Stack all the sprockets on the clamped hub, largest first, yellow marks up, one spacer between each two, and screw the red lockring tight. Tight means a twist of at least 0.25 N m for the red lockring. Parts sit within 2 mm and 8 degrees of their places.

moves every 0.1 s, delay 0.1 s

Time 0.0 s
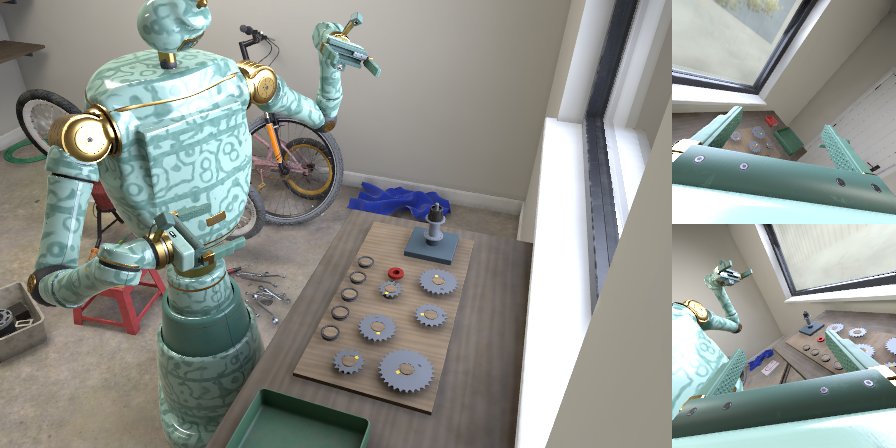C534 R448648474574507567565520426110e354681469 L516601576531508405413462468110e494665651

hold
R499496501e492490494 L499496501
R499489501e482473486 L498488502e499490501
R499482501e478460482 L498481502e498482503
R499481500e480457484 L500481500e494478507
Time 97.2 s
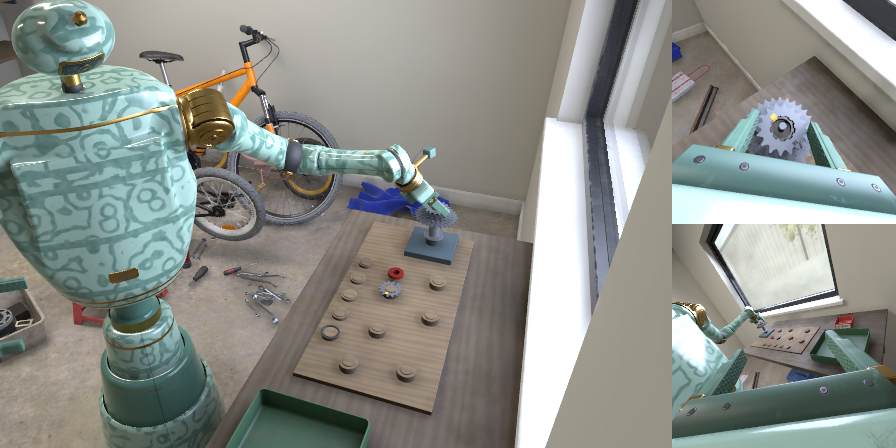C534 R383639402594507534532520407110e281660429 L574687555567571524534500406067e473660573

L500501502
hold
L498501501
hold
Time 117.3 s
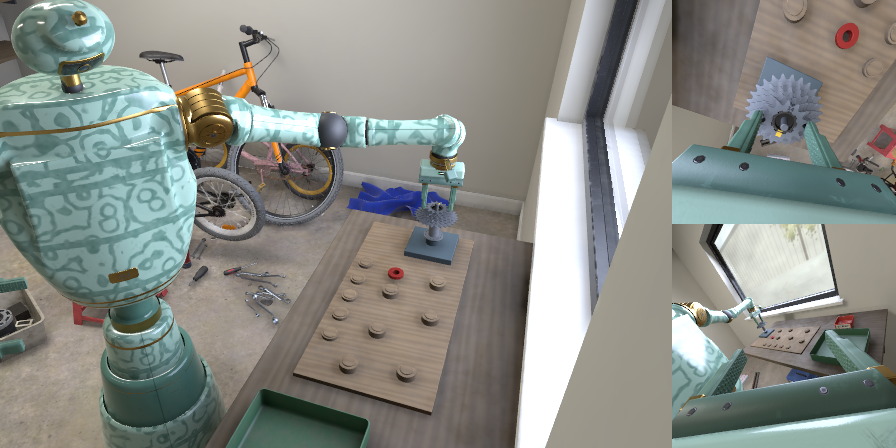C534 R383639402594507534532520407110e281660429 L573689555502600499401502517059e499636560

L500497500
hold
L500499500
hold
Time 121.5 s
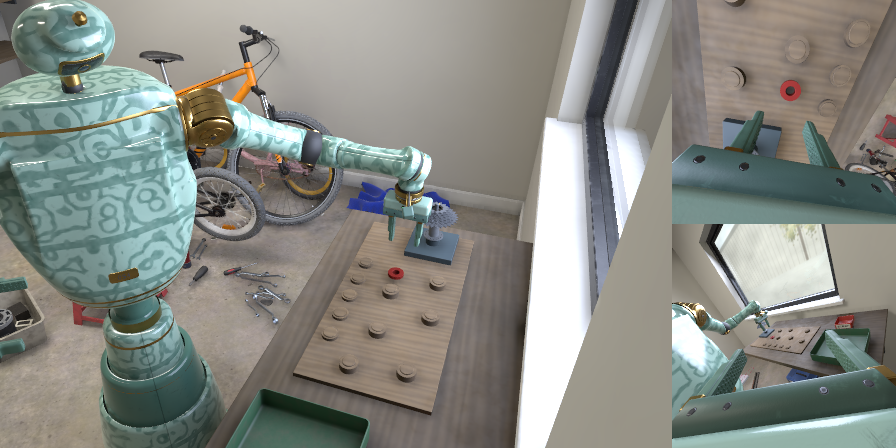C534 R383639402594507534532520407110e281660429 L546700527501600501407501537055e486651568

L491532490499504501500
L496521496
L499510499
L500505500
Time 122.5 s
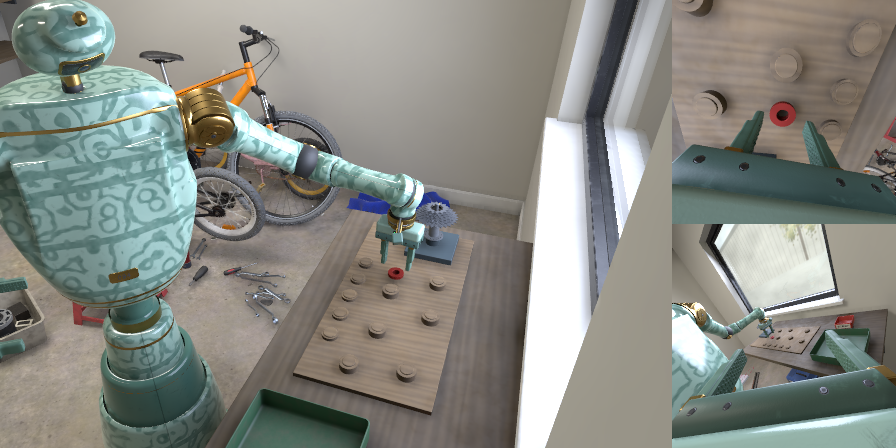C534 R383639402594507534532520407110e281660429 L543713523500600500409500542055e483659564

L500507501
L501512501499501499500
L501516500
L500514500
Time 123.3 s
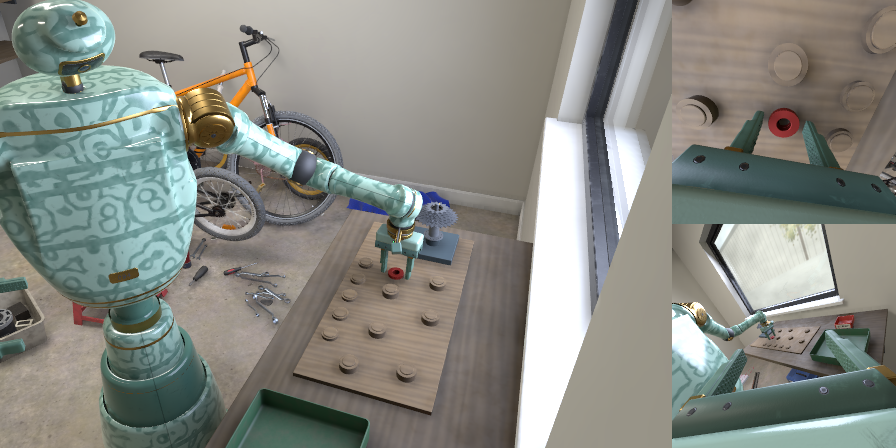C534 R383639402594507534532520407110e281660429 L543720523501600499409501542055e481662562

hold
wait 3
L500498500
L500492500
L500484501
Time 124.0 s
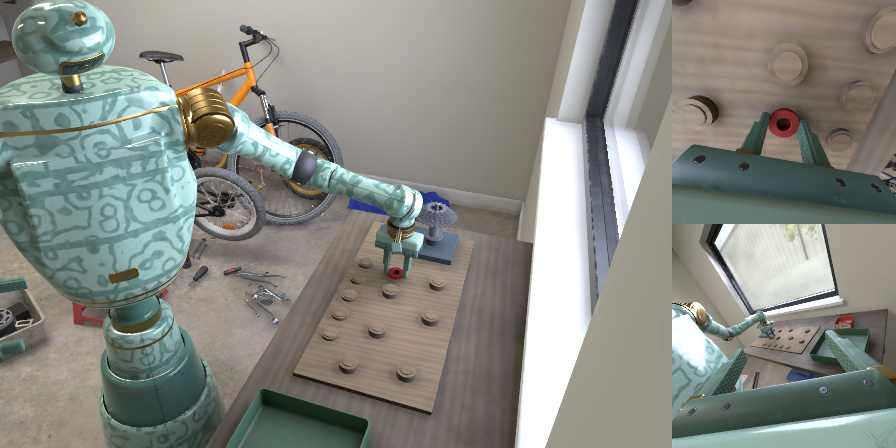C534 R383639402594507534532520407110e281660429 L543720523500600499410501543040e481662562

L502470502500499500500
L505458506500498500500e508482510
L515452517500497500500e513478508
L525453528500496501500e516474506
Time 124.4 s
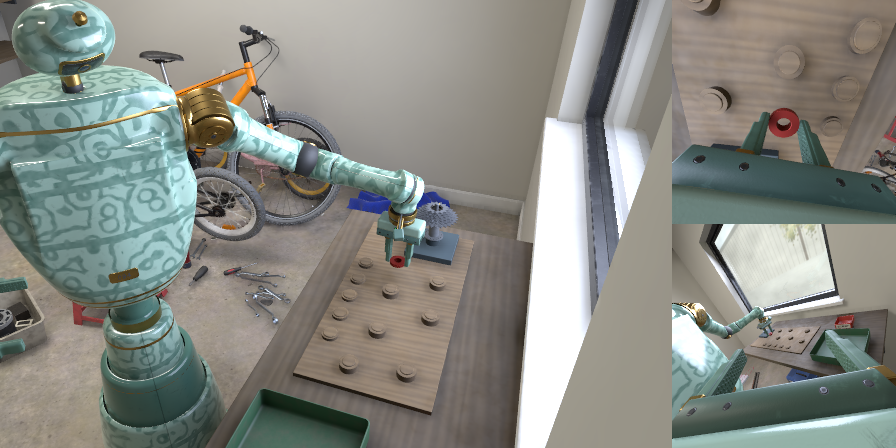C534 R383639402594507534532520407110e281660429 L544708524501600499409501541040e483657565

L531456535500496501500e519472503
L533459537501496500500e519472499
L534461539501496500500e520472495
L534465540501496500500
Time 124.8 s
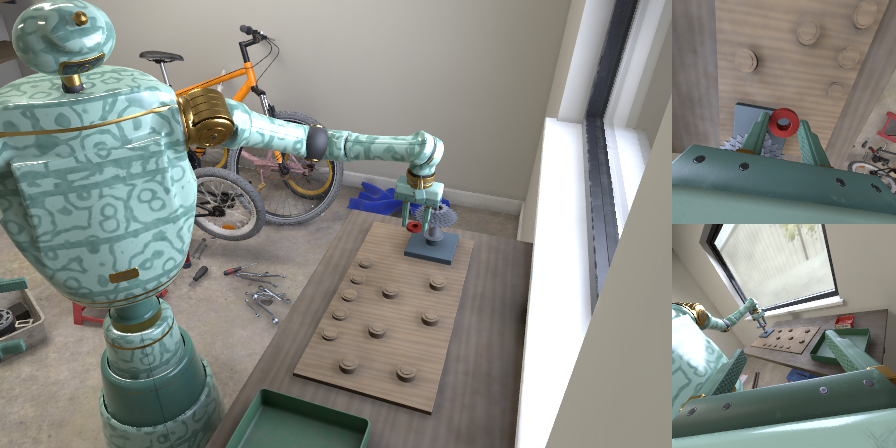C534 R383639402594507534532520407110e281660429 L556690538500600499407500536040e490646567

L532480537501497500500
L528494532501497499500
L518506521501498499500
L508512510
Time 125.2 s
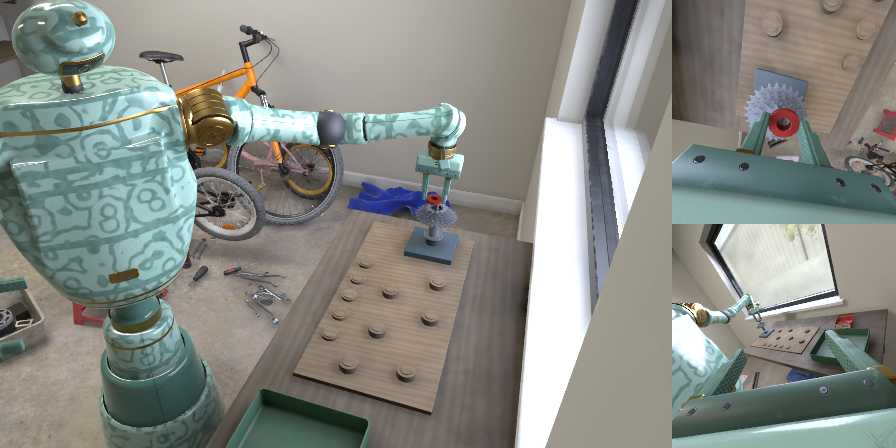C534 R383639402594507534532520407110e281661429 L570681553499600499405499531040e499635561

L502512503
L500509501
L499505501
L499503501
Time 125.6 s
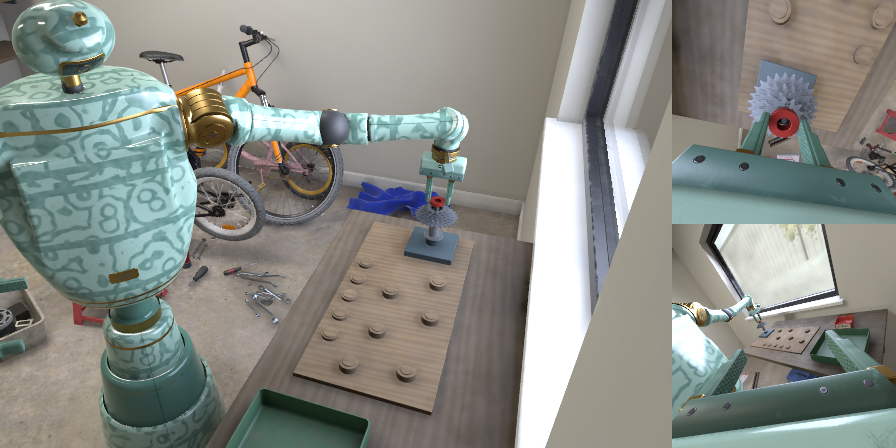C534 R383639402594507534532520407110e281661429 L572685555500600500405500531040e500634559

L500501500
hold
hold
hold
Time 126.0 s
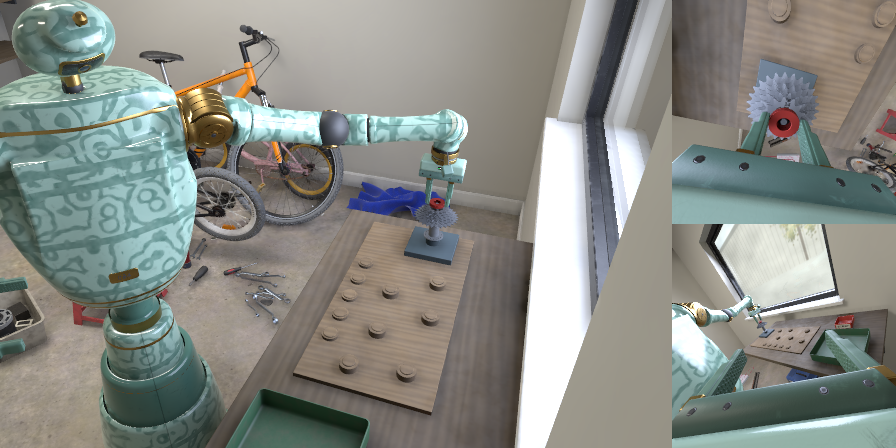C534 R383639402594507534532520407110e281661429 L572686555500600500405500531040e500634559

hold
L500500500
L500501499
L500502499
L500503500
L500503500
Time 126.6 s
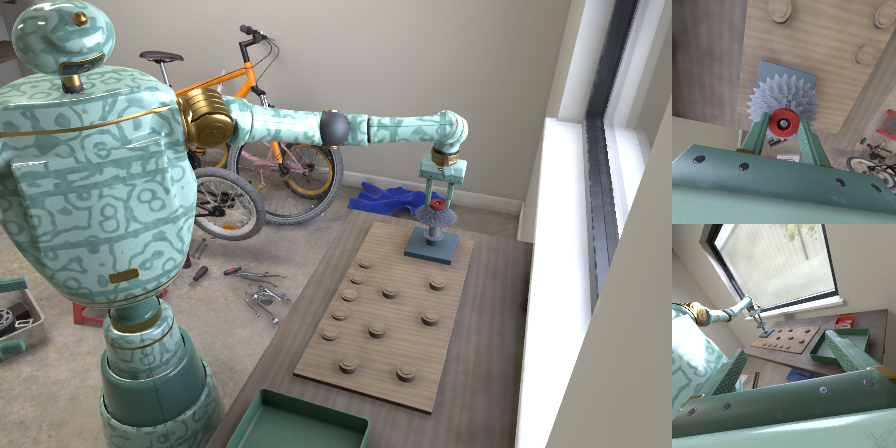C534 R383639402594507534532520407110e281661429 L572687555500600500405500531040e500635559

L500500500
hold
hold
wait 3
L500500500500512499500
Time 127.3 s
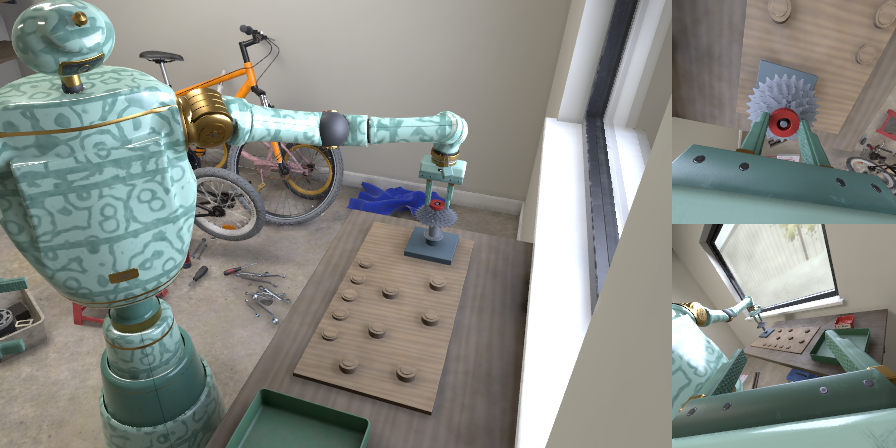C534 R383639402594507534532520407110e281661429 L572687555500600500405500531040e500635559

L500500500500526499500
L500500500500541500500
L500500500500550500500
L500500500500554500500
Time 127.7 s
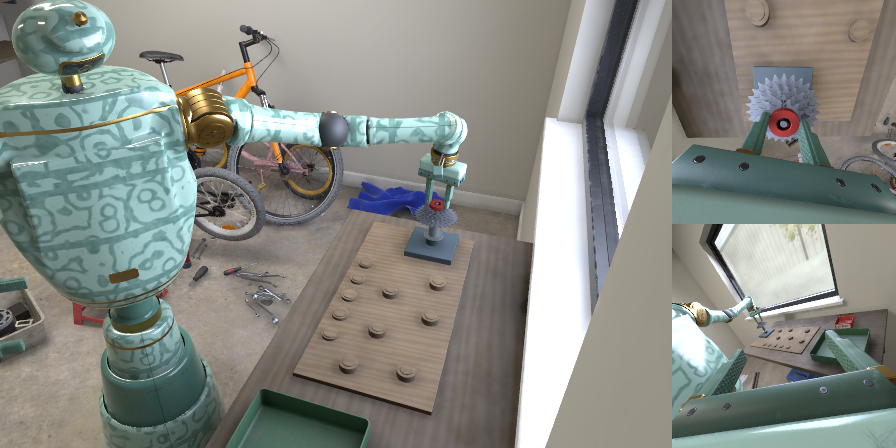C534 R383639402594507534532520407110e281661429 L572687555501600501421500561040e500636559

L500500500500555500500
L500500500500556499500
L500500500500555499500
L500500500501556500500
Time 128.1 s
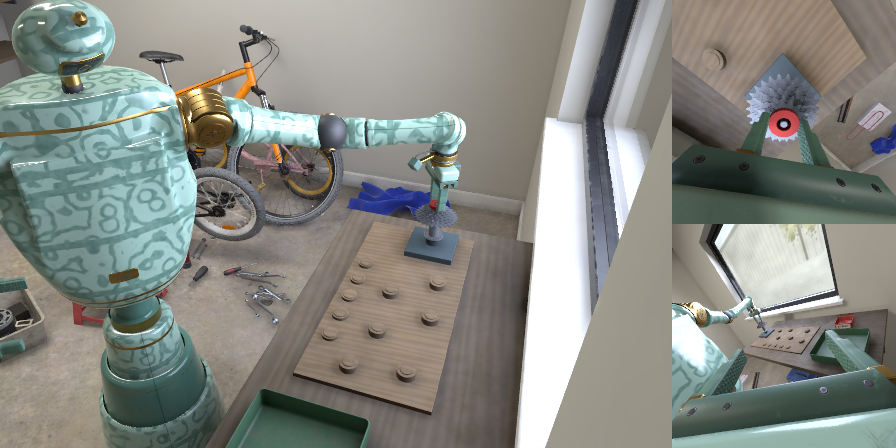C534 R383639402594507534532520407110e281661429 L572687555504600501500499600040e498638560

L500500500501556500500
L500500500501556499500
L500500500501556499500
L500500500501555499500
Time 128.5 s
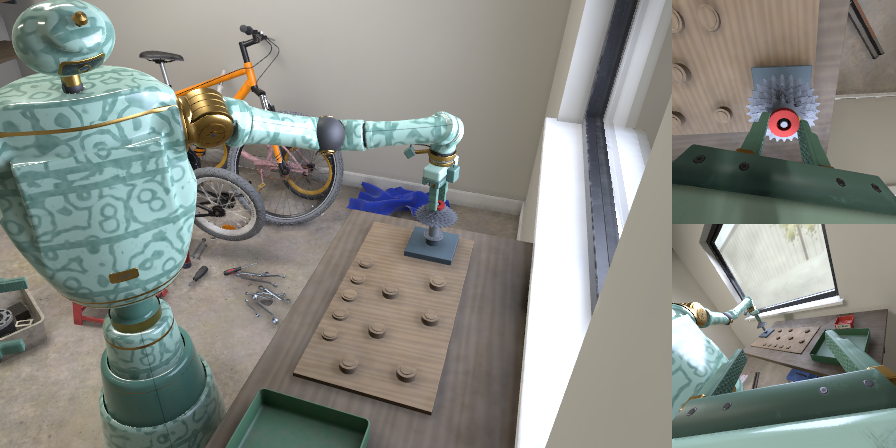C534 R383639402594507534532520407110e281661429 L572687555505600500573496569040e497639561

L500500500501555499500
L500500500501556499500
L500500500500556499500
L500500499500556499500
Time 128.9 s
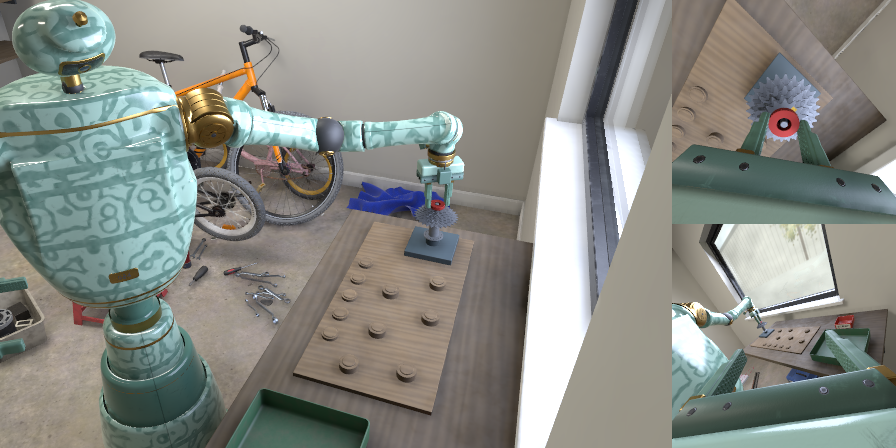C534 R383639402594507534532520407110e281661429 L572687555506600498600494504040e497640561

L500500499500556499500
L500500499500556499500
L500500499500555499500
L500500499500555499500
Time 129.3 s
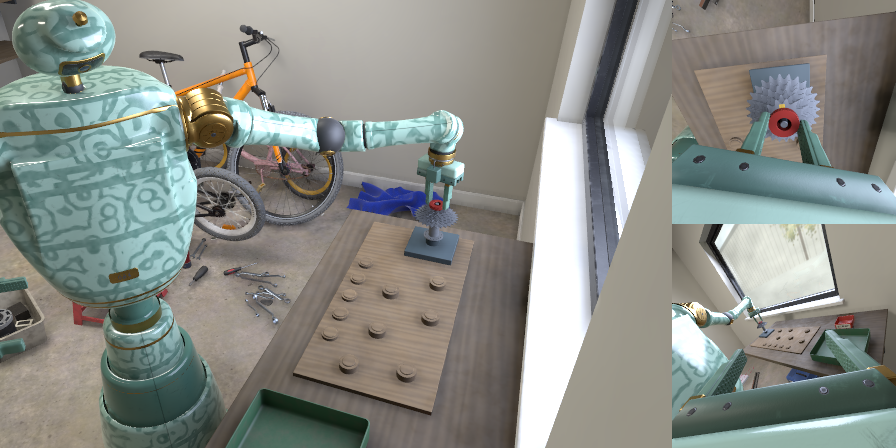C534 R383639402594507534532520407110e281661429 L572687555504600497571494430040e498639560

L500500499500556499500
L500500499499556499500
L500500499499554499500
L500500499500545499500
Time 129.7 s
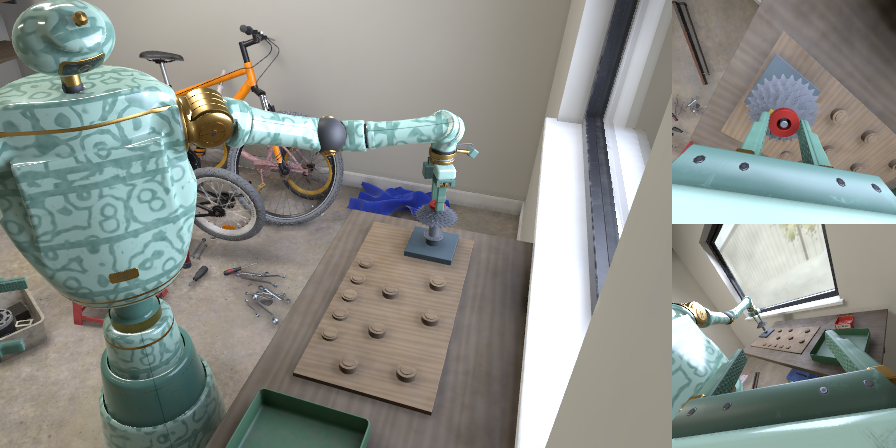C534 R383639402594507534532520407110e281661429 L572687555503600496498496400040e499639559

L500500499500534500500
L500500499500519500500
L500500499499507500500
hold
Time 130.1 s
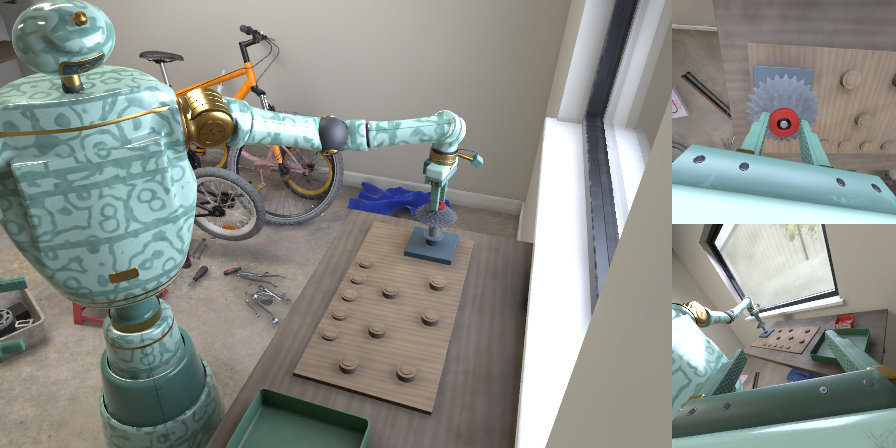C534 R383639402594507534532520407110e281661429 L572687555501600496449498414040e499638558

hold
L500500499500486500510
L500500500500471500500
L500500500499456500500
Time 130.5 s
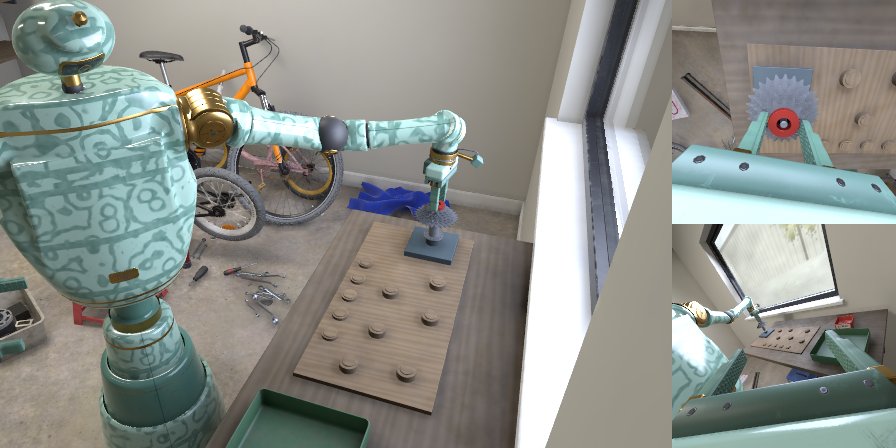C534 R383639402594507534532520407110e281661429 L573687555502600496454497411050e499638558

L499500501499446500500e497501506
L499500501499442501500
L500499500499441501500
L500499500500440501500
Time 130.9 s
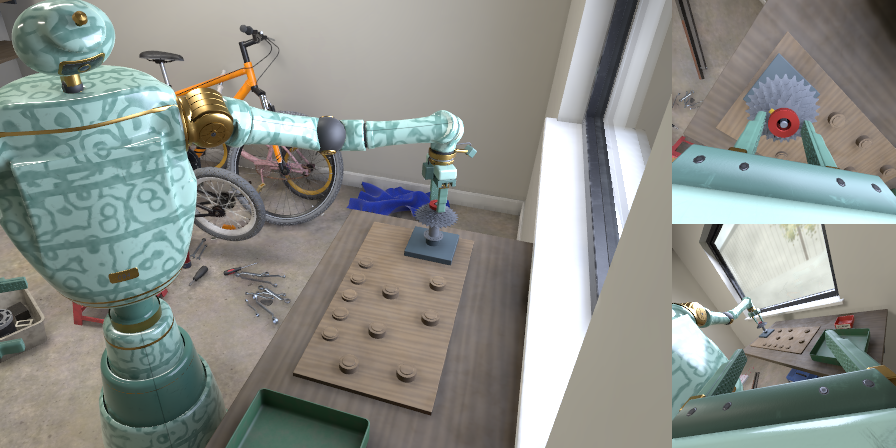C534 R383639402594507534532520407110e281660429 L572687555504600495526494404050e498639560

L500500500500440501500
L500500500500440500500
L500500500500441500500
L500499500500440501500
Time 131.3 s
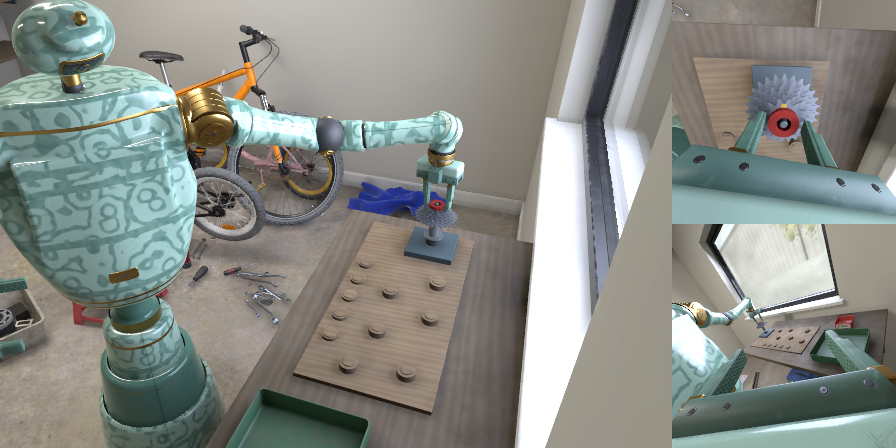C534 R383639402594507534532520407110e281660429 L573687555506600497595493468050e497640561

L499500501499440501500
L500500501499440500500
L499500501500441501500
L500499500500441501500
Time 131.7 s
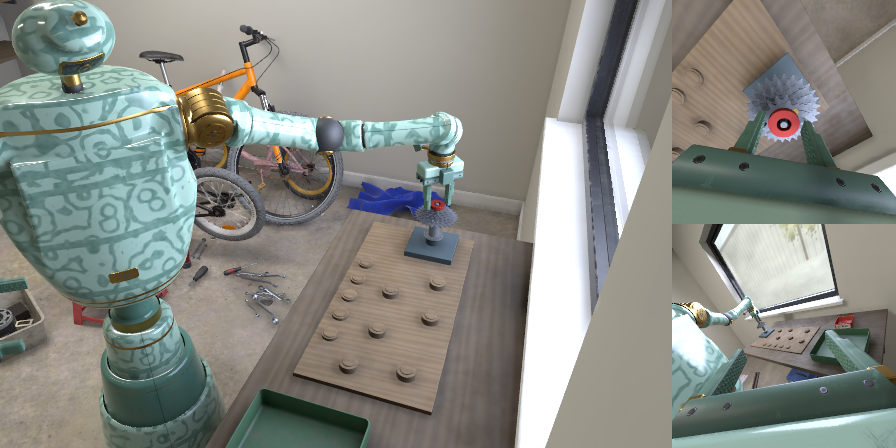C534 R383639402594507534532520407110e281660429 L573687555506600499590495543050e497640561

L500499500499440500500
L500499500499440500500
L499499500499441501500
L500499500499441501500
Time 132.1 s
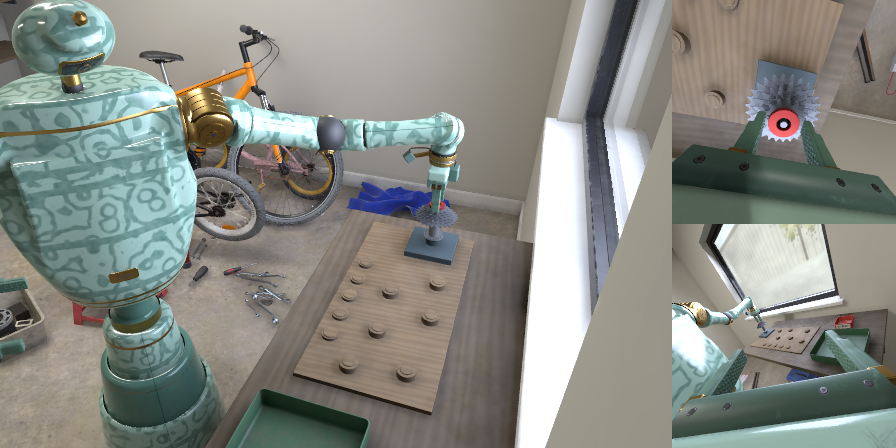C534 R383639402594507534532520407110e281660429 L573687555504600501524498597050e498638560

L500500500500441500500
L500499500500440500500
L499499500499440500500
L499499500499441500500
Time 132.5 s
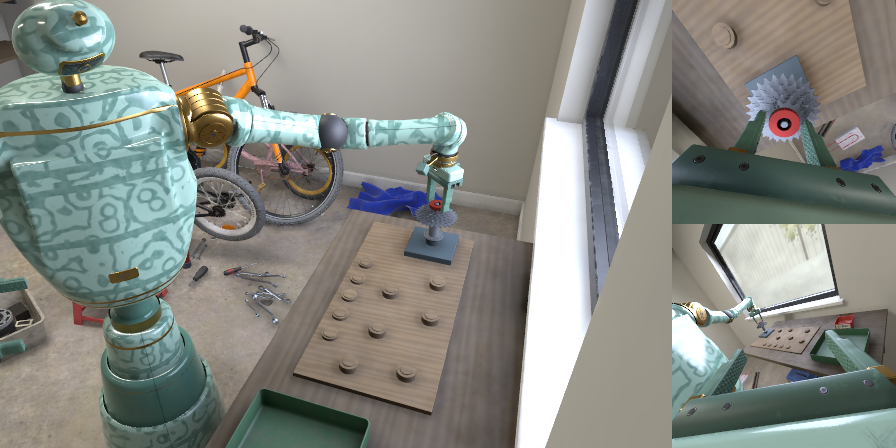C534 R383639402594507534532520407110e281660429 L573687555502600501441500581050e499637559

L499500500499440501500
L500500500499441501500
L500500500500442501500
L500499500500451500500
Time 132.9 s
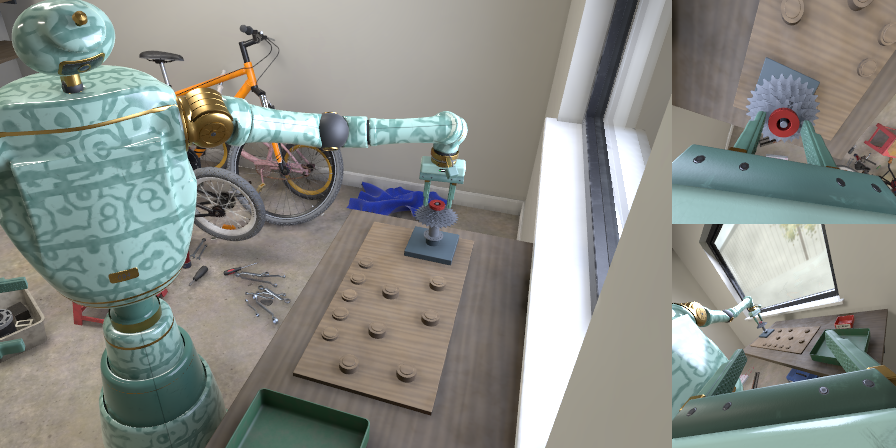C534 R383639402594507534532520407110e281660429 L572687555500600498400500506050e500635559

L500499500500466500478
L500500501500494500500
L500500501500520500500
L500500501500542500500e500497501
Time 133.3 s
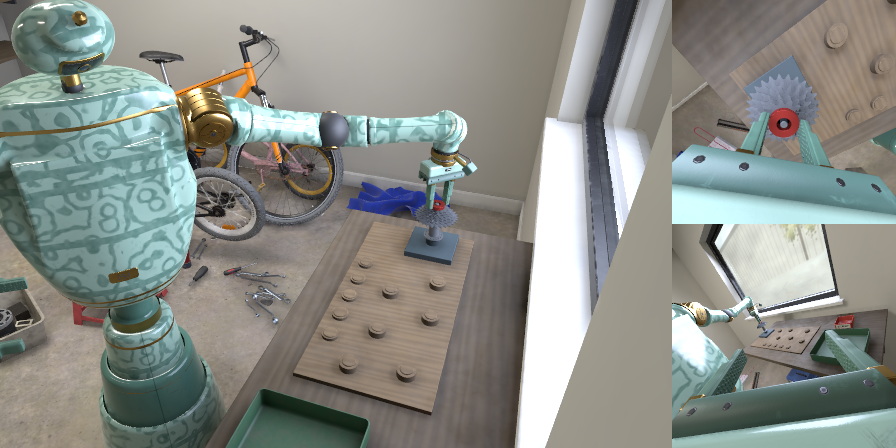C534 R383639402594507534532520407110e281660429 L572687555500600497408499460040e500635559

L500500501500554499500
L500500501501559499500
L500500501501560499500
L500500501501560499500
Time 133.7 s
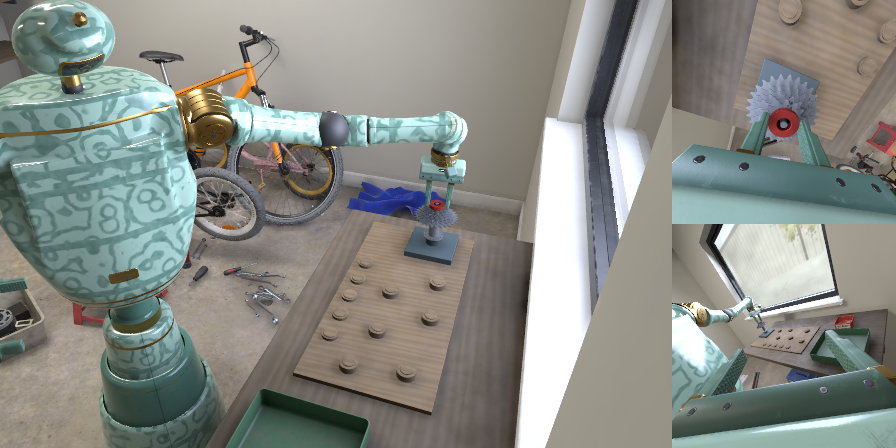C534 R383639402594507534532520407110e281661429 L572687555500600499405500530040e500635559

L500500501500559500500
L500500501500559500500
L500500501501559499500
L500500501501559499500
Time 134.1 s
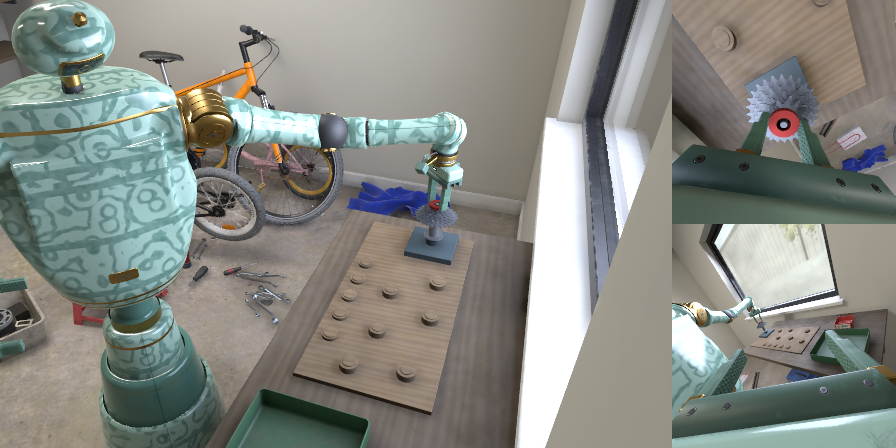C534 R383639402594507534532520407110e281661429 L572687555502600501462500592040e499637559

L501500500501559500500
L501500500501560500500
L500501500501560499500
L500501500501559499500
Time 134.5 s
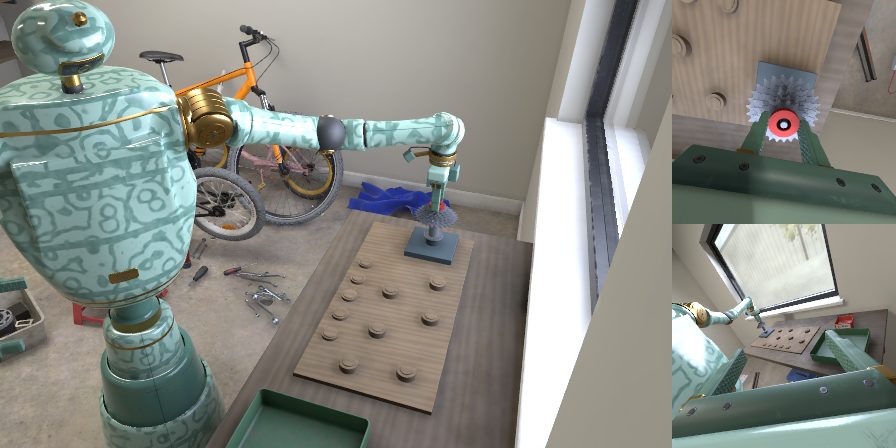C534 R383639402594507534532520407110e281661429 L572687555504600501547497588040e498639560

L500501500501560499500
L500501500501560499500
L500501500501560499500
L500501500500560499500
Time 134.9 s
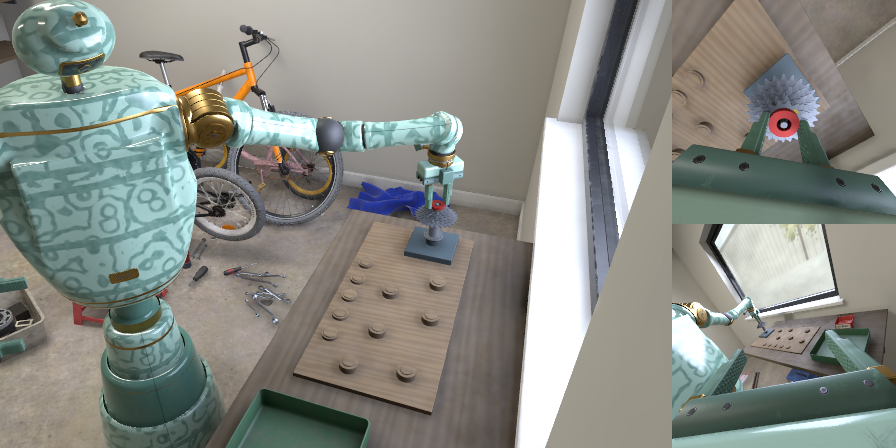C534 R383639402594507534532520407110e281661429 L572687555506600499598495521040e497640561

L500501500500560499500
L500501500500559499500
L500501499500559498500
L500501499500559499500
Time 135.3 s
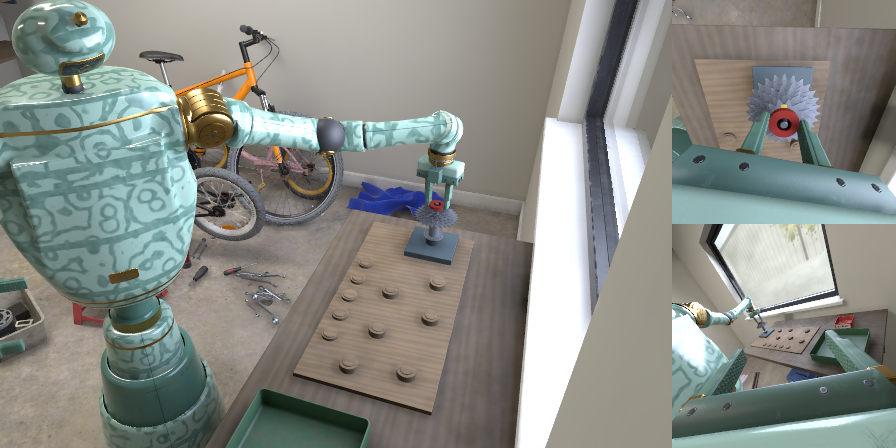C534 R383639402594507534532520407110e281661429 L573687555505600497579494438040e498640560

L500501499500560499500
L500501500500560499500
L499500500500558499500
L499500500500548500500
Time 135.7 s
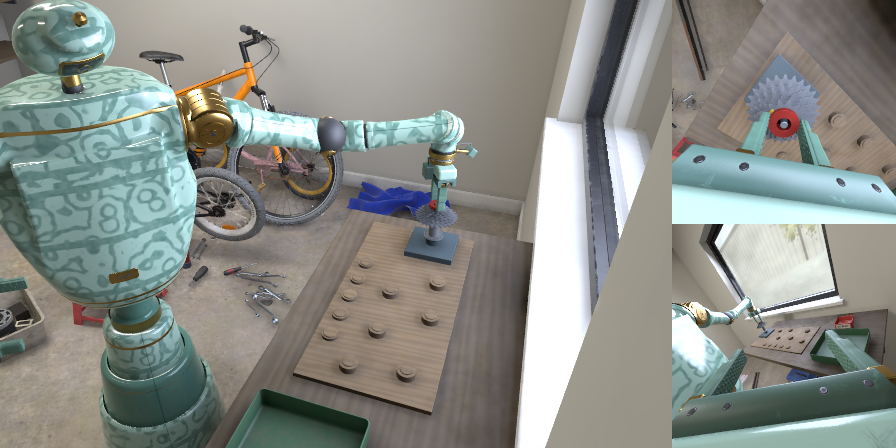C534 R383639402594507534532520407110e281661429 L573687555503600496493496400040e499639559

L500500500500537500500
L500500500500521500500
hold
hold
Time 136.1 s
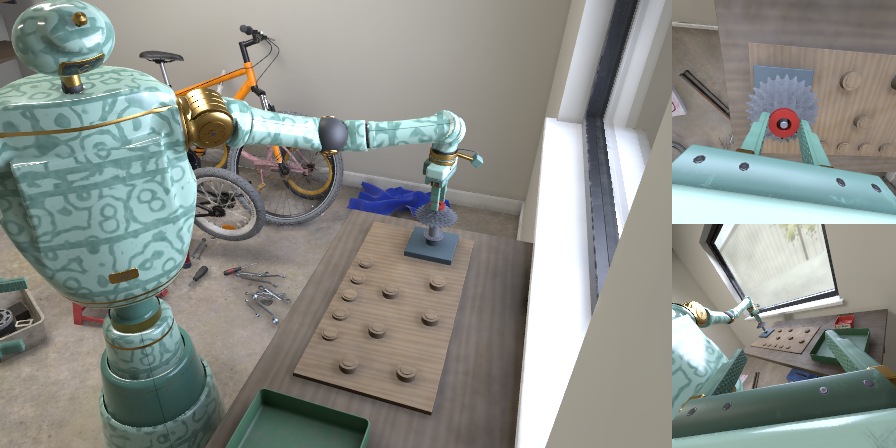C534 R383639402594507534532520407110e281661429 L573687555502600496451497413040e499638558

hold
L500500500500487500510
L500500500500472500500
L500500500499456500500
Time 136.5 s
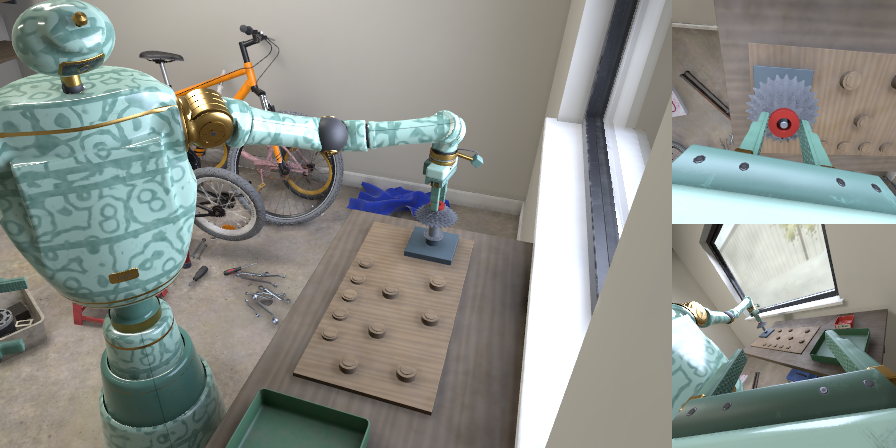C534 R383639402594507534532520407110e281661429 L573687555502600496456497410051e499638558

L499500500499446500500e497501506
L499500500500441501500
L500499500500441501500
L500500500499441501500
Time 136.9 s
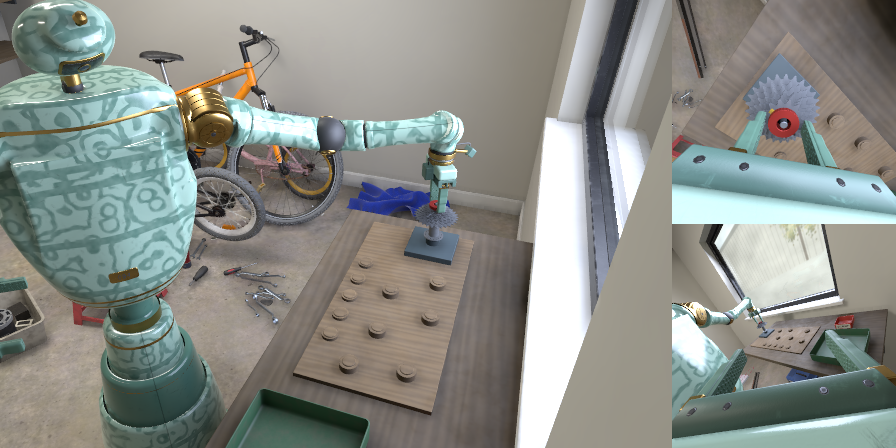C534 R383639402594507534532520407110e281660429 L572687555504600496527495404050e498639560

L500499500499440500500
L500500501500440500500
L500500501500440501500
L500500501499441501500
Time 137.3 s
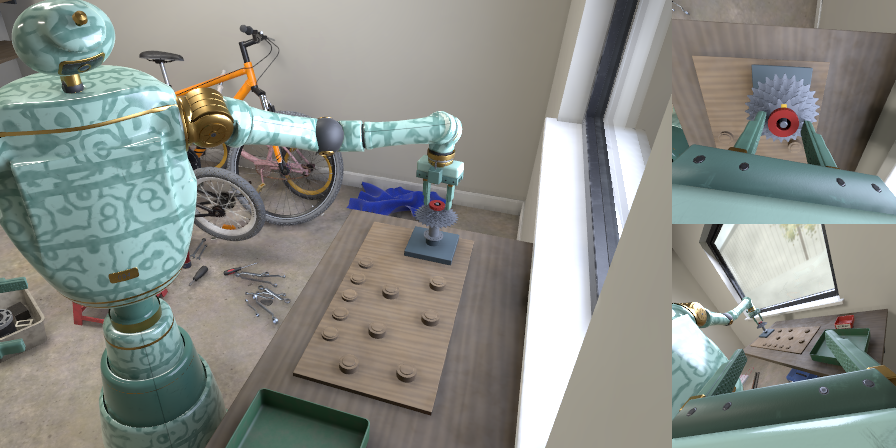C534 R383639402594507534532520407110e281660429 L573687555506600497591493460050e497640561

L500499500499441501500
L499500500500441501500
L499499500500441501500
L500499501500441500500
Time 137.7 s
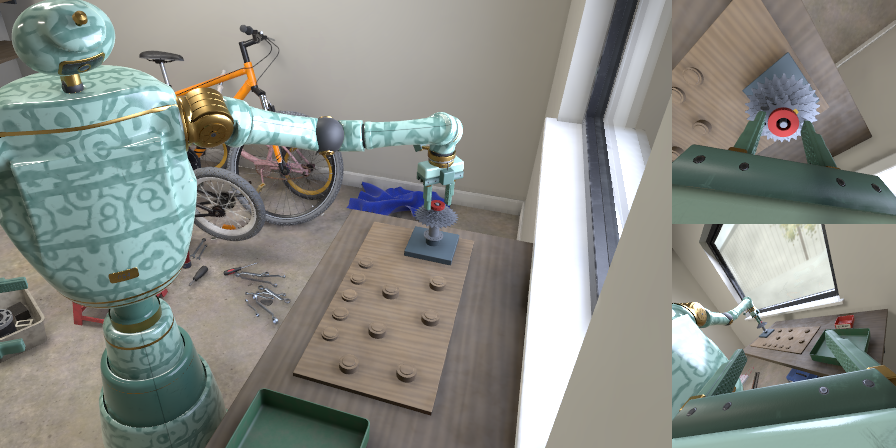C534 R383639402594507534532520407110e281660429 L573688555506600500590495544050e497639561

L500499501499441500500
L500500500499441500500
L500499500499440501500
L500499500499441501500
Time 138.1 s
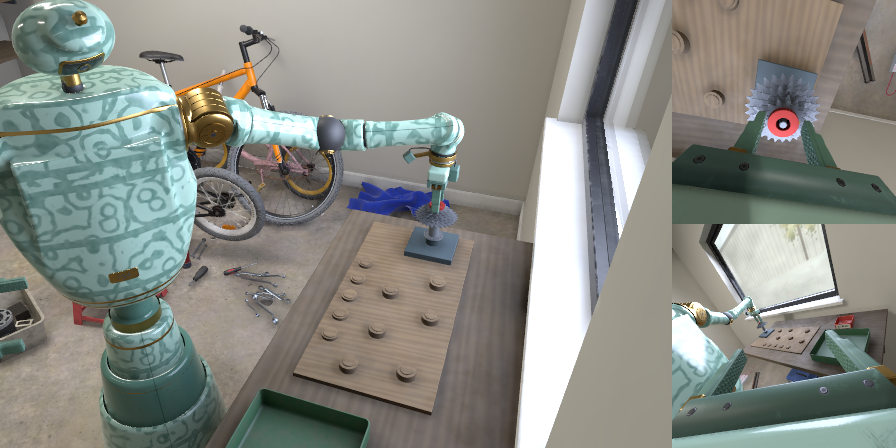C534 R383639402594507534532520407110e281660429 L573688555504600501524498597050e498638560

L499500500499441501500
L499500500500440500500
L500499500500441500500
L500499500499441500500
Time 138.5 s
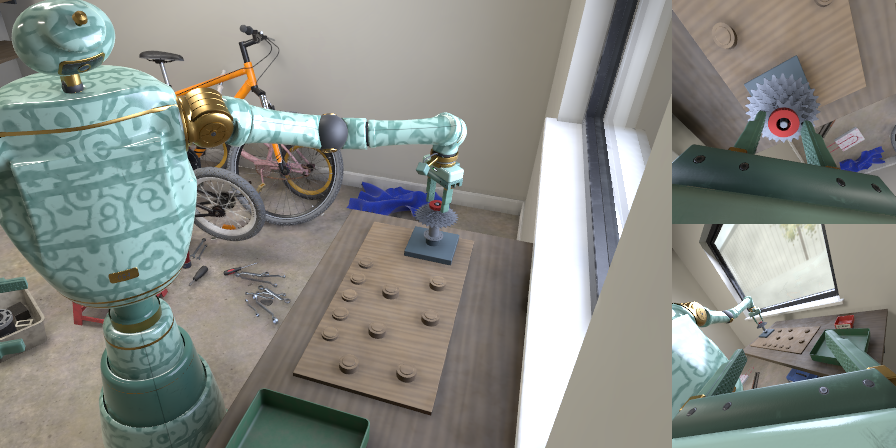C534 R383639402594507534532520407110e281660429 L573688555501600501441500580050e499637559

L500499500499440501500
L499500500499441501500
L499500500500443500500
L500500500500452500500e499498504
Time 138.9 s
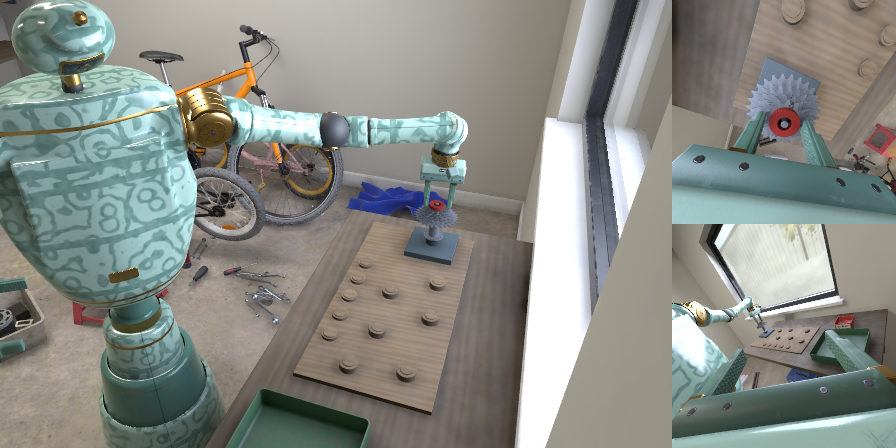C534 R383639402594507534532520407110e281660429 L572688555500600498400500495050e500636559

L500499500500466500478
L500499500500493500500
L500499500500520500500
L500499500500542500500
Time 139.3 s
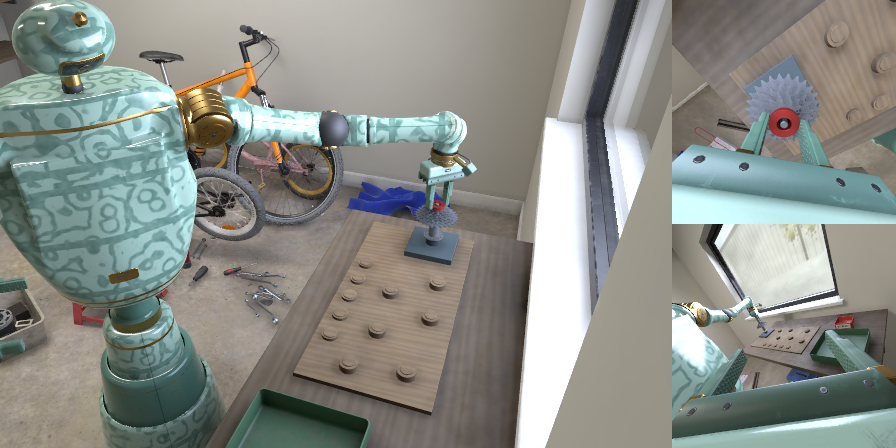C534 R383639402594507534532520407110e281661429 L572688555500600498408499461040e500635559

L500499500500554499500
L500499500500558499500
L500500500500559499500
L500500500501560499500
